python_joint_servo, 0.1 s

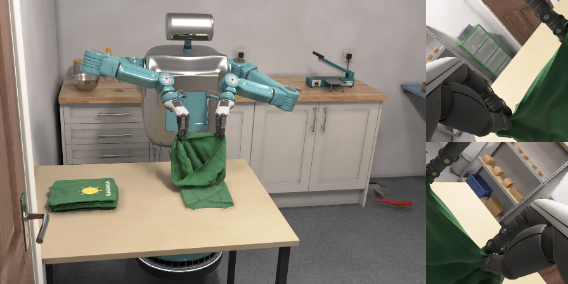R joints 120 38 -111 129 46 -64 89, 493 -79 213, 20 7 -98, 93 30 21, 0, tips 15 37 125, 24 47 125, 3 46 125. L joints 82 36 -70 127 39 -86 65, 494 66 212, 20 -7 -98, -92 31 -21, 0, tips 13 -38 125, 21 -47 124, 3 -48 125. Torso joints 275. Base. Camera 2258 -378 856, -91 22 -35, 21 98 5
right.servo_j([2.090, 0.658, -1.939, 2.245, 0.804, -1.110, 1.556])
right.gripper.move(0.000)
right.move_thumb(0.015, 0.037, 0.125)
right.move_index(0.024, 0.047, 0.125)
right.move_middle(0.003, 0.046, 0.125)
left.servo_j([1.426, 0.621, -1.225, 2.220, 0.681, -1.497, 1.129])
left.gripper.move(0.000)
left.move_thumb(0.013, -0.038, 0.125)
left.move_index(0.021, -0.047, 0.124)
left.move_middle(0.003, -0.048, 0.125)
torso.move(0.275)
base.move(0.000, 0.000, 0.000)

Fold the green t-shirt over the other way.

right.servo_j([2.080, 0.651, -1.938, 2.199, 0.809, -1.083, 1.528])
right.move_thumb(0.017, 0.059, 0.117)
right.move_index(0.019, 0.036, 0.120)
right.move_middle(0.005, 0.040, 0.122)
left.servo_j([1.426, 0.616, -1.222, 2.176, 0.684, -1.469, 1.102])
left.move_thumb(0.017, -0.062, 0.116)
left.move_index(0.019, -0.035, 0.119)
left.move_middle(0.004, -0.042, 0.122)
base.move(-0.010, 0.001, 0.000)
